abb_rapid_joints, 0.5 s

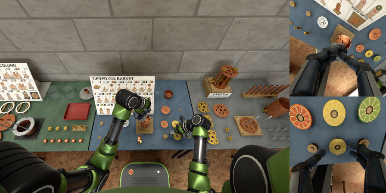R joints 14 -17 110 39 -101 80, 341 -220 47, 0 -1 -100, 1 -100 1, 60, tips 0 -39 145, 12 38 147, -12 38 147. L joints -26 -2 125 23 -91 149, 406 15 219, -1 2 -100, 43 -90 -3, 3, tips 0 10 144, 12 -9 146, -12 -10 146. Torso joints 741. Base. Head 0 58. Camera 100 0 912, 53 0 -85, 0 -100 0
T_ROB_R: MoveAbsJ [14.5,-17.2,109.8,38.6,-101.3,79.9], vmax, fine, tool0;
T_ROB_R: g_MoveTo 59.6;
T_ROB_R: Set_thumb [0.0,-39.0,145.5];
T_ROB_R: Set_index [11.5,37.7,146.7];
T_ROB_R: Set_middle [-11.5,37.7,146.8];
T_ROB_L: MoveAbsJ [-26.4,-1.8,125.4,22.5,-91.5,149.2], vmax, fine, tool0;
T_ROB_L: g_MoveTo 3.0;
T_ROB_L: Set_thumb [0.0,10.5,144.2];
T_ROB_L: Set_index [11.5,-8.9,146.2];
T_ROB_L: Set_middle [-11.5,-10.4,146.5];
Set_torso [741.0];
Set_base [0.0,0.0,0.0];
Set_head [0.0,58.0];

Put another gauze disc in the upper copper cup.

T_ROB_R: MoveAbsJ [14.5,-17.2,109.9,38.6,-101.3,79.9], vmax, fine, tool0;
T_ROB_R: g_MoveTo 60.1;
T_ROB_R: Set_thumb [0.0,-38.9,145.5];
T_ROB_R: Set_index [11.5,37.8,146.8];
T_ROB_R: Set_middle [-11.5,38.1,146.9];
T_ROB_L: MoveAbsJ [-28.1,1.4,120.6,21.4,-90.4,150.1], vmax, fine, tool0;
T_ROB_L: g_MoveTo 0.0;
T_ROB_L: Set_thumb [0.0,7.8,143.6];
T_ROB_L: Set_index [11.5,-6.6,145.3];
T_ROB_L: Set_middle [-11.5,-6.1,144.9];
Set_base [0.1,-0.1,0.0];
